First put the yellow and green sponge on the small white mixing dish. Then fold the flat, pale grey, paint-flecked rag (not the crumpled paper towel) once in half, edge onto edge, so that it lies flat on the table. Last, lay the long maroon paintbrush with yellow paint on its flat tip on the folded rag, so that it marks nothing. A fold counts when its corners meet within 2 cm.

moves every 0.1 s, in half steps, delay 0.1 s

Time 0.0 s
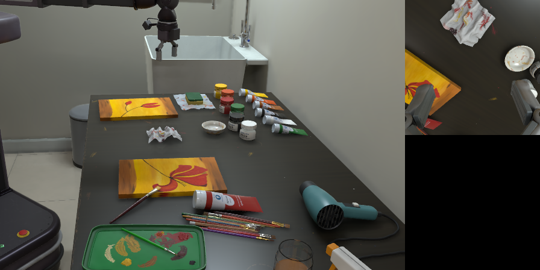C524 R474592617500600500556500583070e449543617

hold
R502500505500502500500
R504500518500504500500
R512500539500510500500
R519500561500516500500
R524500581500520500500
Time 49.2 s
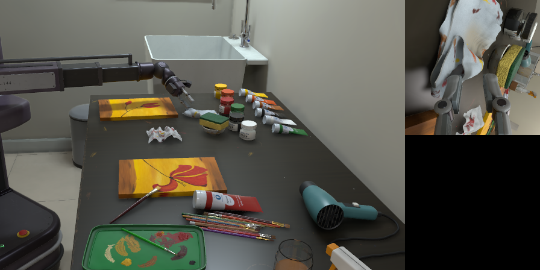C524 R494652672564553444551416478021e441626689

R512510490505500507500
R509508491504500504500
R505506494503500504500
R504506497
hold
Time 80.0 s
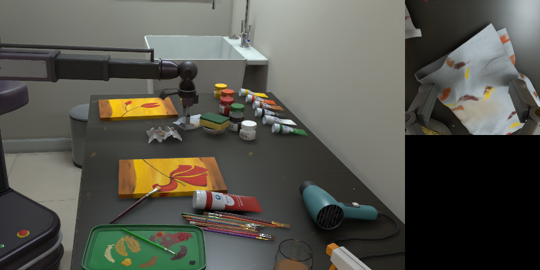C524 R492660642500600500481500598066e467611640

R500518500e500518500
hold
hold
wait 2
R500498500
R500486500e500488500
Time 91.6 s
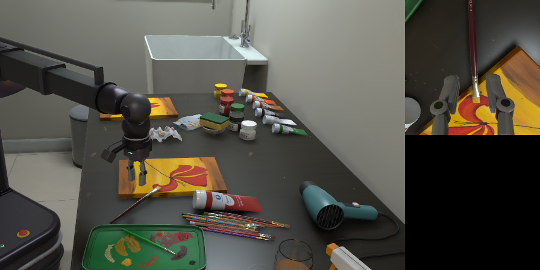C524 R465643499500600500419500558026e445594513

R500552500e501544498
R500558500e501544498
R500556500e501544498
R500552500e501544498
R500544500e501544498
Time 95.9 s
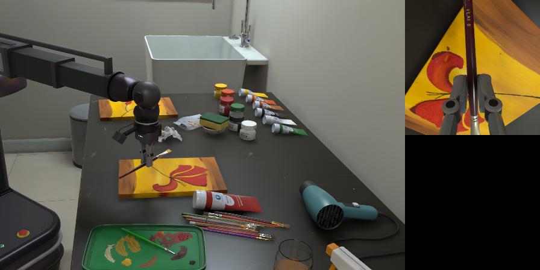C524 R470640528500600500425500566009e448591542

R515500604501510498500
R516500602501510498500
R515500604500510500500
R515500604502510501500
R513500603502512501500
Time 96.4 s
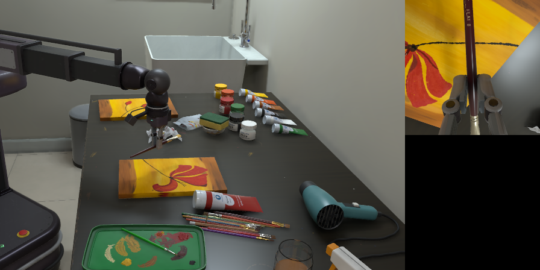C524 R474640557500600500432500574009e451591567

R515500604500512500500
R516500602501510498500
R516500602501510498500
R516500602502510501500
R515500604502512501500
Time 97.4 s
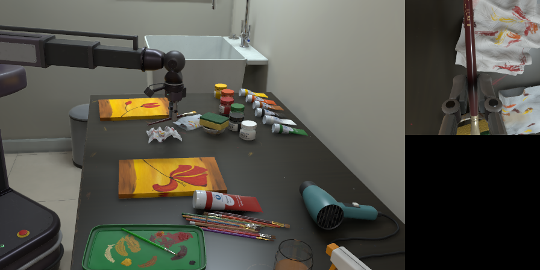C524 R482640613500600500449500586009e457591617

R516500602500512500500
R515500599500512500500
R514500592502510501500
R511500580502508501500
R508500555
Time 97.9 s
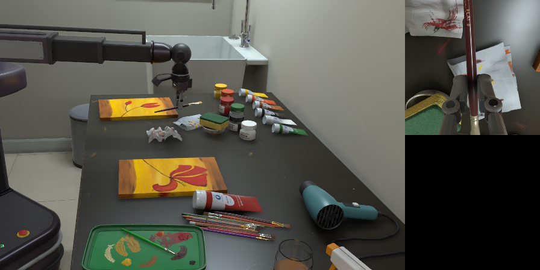C524 R486640640500600500458500591009e462591639

R505500534501502498500
R504500515501502498500
hold
hold
hold
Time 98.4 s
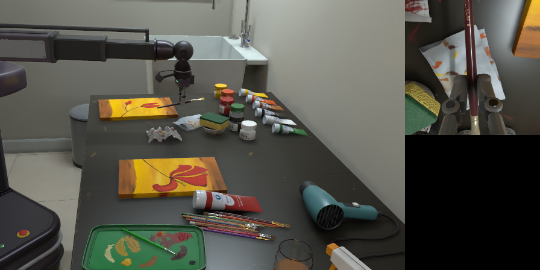C524 R487640646500600500460500592009e462591643

hold
R500504500
R500516500e500518500
R500534500e500532500
R500548500e500544500
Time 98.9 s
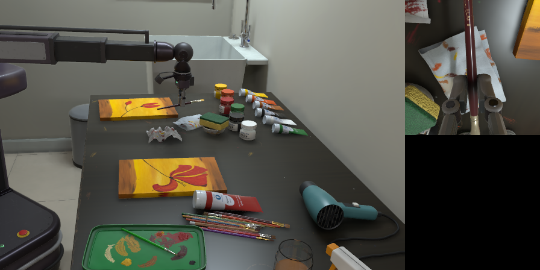C524 R487644646500600501460500592009e462595643

R500556500e500546500
R500558500e500544500
R500556500e500544500
R500550500e500544500
R500536500e500536500
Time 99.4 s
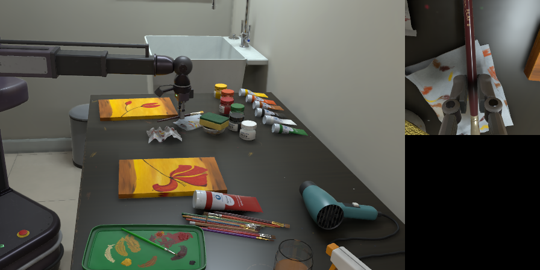C524 R487657646500600501460500592009e462608643

hold
hold
hold
hold
hold
R500498500500500500515
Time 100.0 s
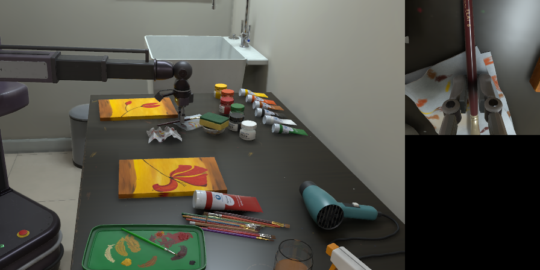C524 R487659646500600501460500592009e462610643

hold
hold
hold
hold
hold
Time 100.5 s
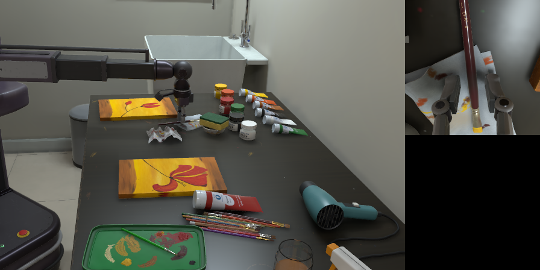C524 R487658646500600501460500592024e462610643

hold
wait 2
R500498500
R500488500e500488500
R500470500e500472500
R498454499e500458500
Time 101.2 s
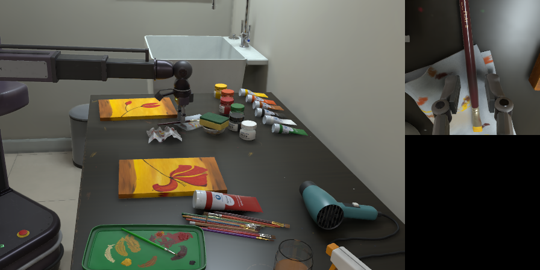C524 R487657646500600501460500592024e462607643

R498444499e500454500
R500440500e502456501
R503442499e502456501
R500444500e502456501
R500444500e500456500
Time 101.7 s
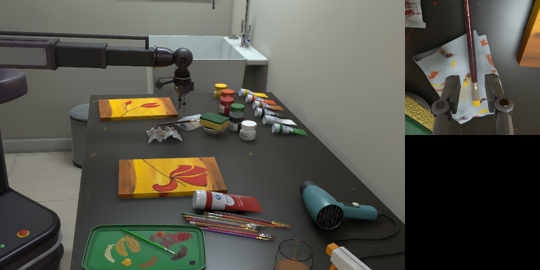C524 R487644646500600500460500592024e462594643

R500444500e500456500
R500450500e502456501
R500462500e500462500
R500480500
hold
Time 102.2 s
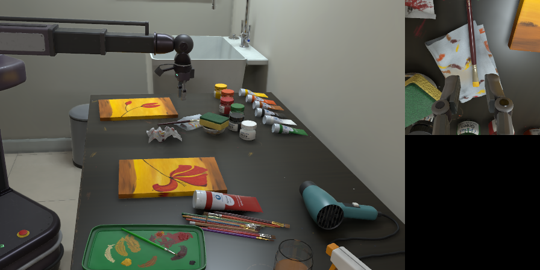C524 R487633646500600501460500592024e462584643

hold
hold
hold
hold
hold
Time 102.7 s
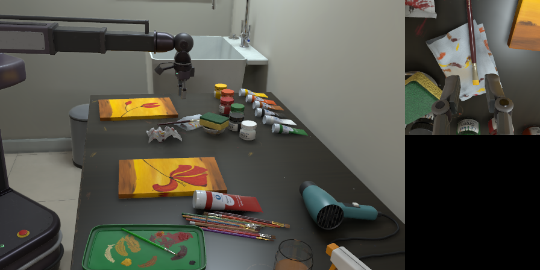C524 R487633646500600501460500592024e462584643

hold
hold
hold
hold
hold
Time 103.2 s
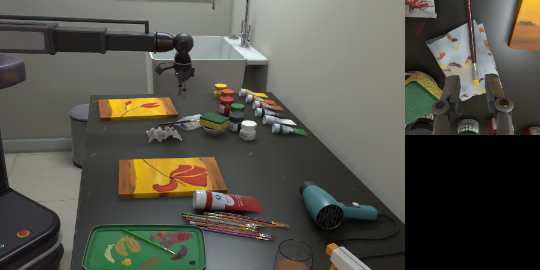C524 R487633646500600501460500592024e462584643

done
